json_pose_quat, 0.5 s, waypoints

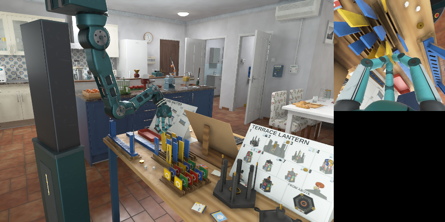R 445 -89 172, 0 -1 -100, -27 96 -1, 4, tips 0 -7 152, 13 8 153, -7 4 152. Base. Camera -419 -825 589, 75 62 -25, 64 -77 2
{"arm": {"position": [0.445, -0.089, 0.172], "rotation": [0.000, 0.134, -0.991, 0.003], "gripper": 0.004, "thumb": [0.000, -0.007, 0.152], "index": [0.013, 0.008, 0.153], "middle": [-0.007, 0.004, 0.152]}, "base": [0.000, 0.000, 0.000]}

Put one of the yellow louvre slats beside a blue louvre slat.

{"arm": {"position": [0.445, -0.089, 0.182], "rotation": [0.002, 0.134, -0.991, 0.002], "gripper": 0.000, "thumb": [0.000, 0.000, 0.148], "index": [-0.001, -0.001, 0.145], "middle": [0.003, -0.001, 0.146]}}
